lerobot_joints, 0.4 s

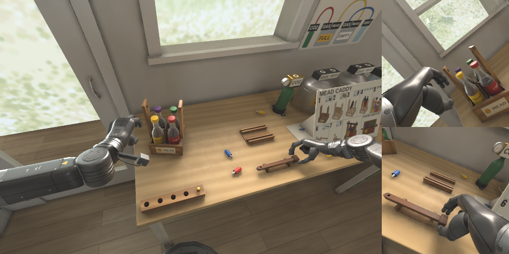R joints 45 74 -74 63 141 -40 -49, 432 -516 42, -6 34 -94, 99 17 0, 35, tips 15 22 124, 23 72 125, 6 73 125, -10 40 66, -21 39 60. L joints 64 55 -88 130 -8 -67 89, 482 154 221, 58 -8 -81, -80 11 -59, 36, tips 15 -21 124, 24 -72 126, 6 -72 125, -10 -40 66, -21 -39 59. Torso joints 383. Base. Head -5 46. Camera 72 -9 657, 69 -6 -72, -9 -100 0
{"right_j1.pos": 45.0, "right_j2.pos": 73.9, "right_j3.pos": -74.1, "right_j4.pos": 63.0, "right_j5.pos": 141.1, "right_j6.pos": -40.3, "right_j7.pos": -49.3, "right_grip.pos": 36, "right_thumb_x.pos": 14.9, "right_thumb_y.pos": 22.3, "right_thumb_z.pos": 124.2, "right_index_x.pos": 23.4, "right_index_y.pos": 72.0, "right_index_z.pos": 125.4, "right_middle_x.pos": 6.4, "right_middle_y.pos": 72.5, "right_middle_z.pos": 125.4, "right_ring_x.pos": -9.7, "right_ring_y.pos": 39.9, "right_ring_z.pos": 66.0, "right_little_x.pos": -21.2, "right_little_y.pos": 39.1, "right_little_z.pos": 59.5, "left_j1.pos": 63.9, "left_j2.pos": 55.5, "left_j3.pos": -88.3, "left_j4.pos": 129.7, "left_j5.pos": -8.1, "left_j6.pos": -66.9, "left_j7.pos": 88.9, "left_grip.pos": 38, "left_thumb_x.pos": 14.9, "left_thumb_y.pos": -21.0, "left_thumb_z.pos": 124.0, "left_index_x.pos": 23.8, "left_index_y.pos": -71.9, "left_index_z.pos": 125.5, "left_middle_x.pos": 6.1, "left_middle_y.pos": -72.4, "left_middle_z.pos": 125.2, "left_ring_x.pos": -9.7, "left_ring_y.pos": -40.1, "left_ring_z.pos": 65.8, "left_little_x.pos": -21.0, "left_little_y.pos": -39.3, "left_little_z.pos": 59.4, "t1.pos": 383.4, "forward.pos": 0.0, "left.pos": 0.0, "turn_left.pos": 0.0, "pan.pos": -5.1, "tilt.pos": 45.9}

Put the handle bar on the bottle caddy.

{"right_j1.pos": 43.8, "right_j2.pos": 72.7, "right_j3.pos": -73.5, "right_j4.pos": 61.5, "right_j5.pos": 141.9, "right_j6.pos": -40.3, "right_j7.pos": -50.7, "right_grip.pos": 33, "right_thumb_x.pos": 15.0, "right_thumb_y.pos": 24.1, "right_thumb_z.pos": 124.8, "right_index_x.pos": 23.8, "right_index_y.pos": 69.6, "right_index_z.pos": 124.8, "right_middle_x.pos": 6.4, "right_middle_y.pos": 68.8, "right_middle_z.pos": 124.9, "right_ring_x.pos": -9.8, "right_ring_y.pos": 39.9, "right_ring_z.pos": 65.4, "right_little_x.pos": -20.8, "right_little_y.pos": 39.3, "right_little_z.pos": 58.8, "left_j1.pos": 63.9, "left_j2.pos": 55.5, "left_j3.pos": -88.3, "left_j4.pos": 129.7, "left_j5.pos": -8.1, "left_j6.pos": -66.9, "left_j7.pos": 88.9, "left_grip.pos": 37, "left_thumb_x.pos": 15.1, "left_thumb_y.pos": -20.5, "left_thumb_z.pos": 124.0, "left_index_x.pos": 23.7, "left_index_y.pos": -72.0, "left_index_z.pos": 125.5, "left_middle_x.pos": 6.1, "left_middle_y.pos": -72.4, "left_middle_z.pos": 125.2, "left_ring_x.pos": -9.8, "left_ring_y.pos": -40.1, "left_ring_z.pos": 65.9, "left_little_x.pos": -20.7, "left_little_y.pos": -39.4, "left_little_z.pos": 59.5, "t1.pos": 383.3, "forward.pos": 0.0, "left.pos": -0.2, "turn_left.pos": 0.0, "pan.pos": -5.1, "tilt.pos": 45.9}
